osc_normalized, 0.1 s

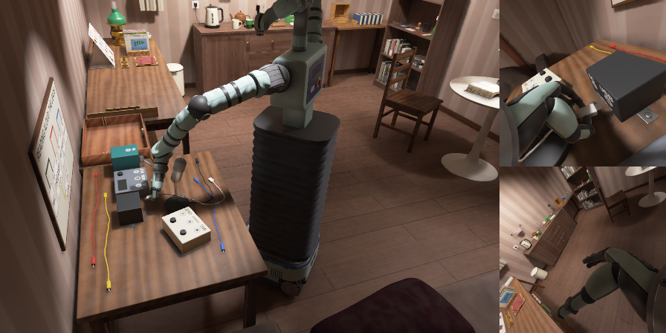R 396 -360 525, 90 -32 -28, -42 -80 -43, 81, tips 13 -10 103, 18 89 104, 3 90 105. L 368 628 46, 25 25 -94, 71 -71 0, 7, tips 14 -24 91, 16 -50 92, 5 -38 53. Base. Camera -474 1535 998, 34 -76 -55, -90 -43 4

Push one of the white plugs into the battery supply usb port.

[0.000, 0.000, 0.000, 0.000, 0.000, 0.000, -1.00, 0.000, 0.000, 0.000, 0.000, 0.000, 0.000, 0.000, 0.000, 0.000, 0.000, 0.001, -0.030, 0.000, 0.000, 0.000, 1.00, 0.000, 0.000, 0.000, 0.000, 0.000, 0.000, 0.000, 0.000, 0.000, 0.000, 0.000, 0.000]
